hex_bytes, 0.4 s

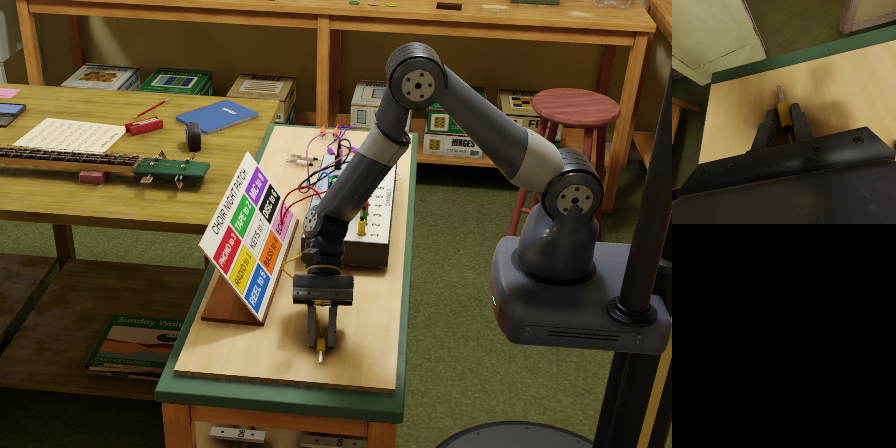R -3 970 1272, -1 65 -76, -100 -1 1, 24. Base. Camera 998, 1 49 87, 100 -2 0

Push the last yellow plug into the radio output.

8008018008188007F0FFF800800800
